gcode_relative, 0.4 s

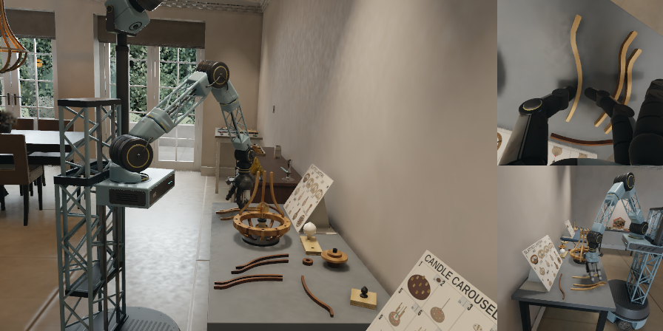R 465 488 62, 0 0 -100, -54 84 0, 15, tips 0 -20 176, 30 122 159, 0 18 178, -30 125 157. Base. Camera 655 -1475 674, -8 98 -20, 99 10 5

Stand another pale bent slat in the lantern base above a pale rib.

G91 G1 X-0.2 Y-0.1 Z-3.7 A-0.3 B0.1 C0.2 S14.6
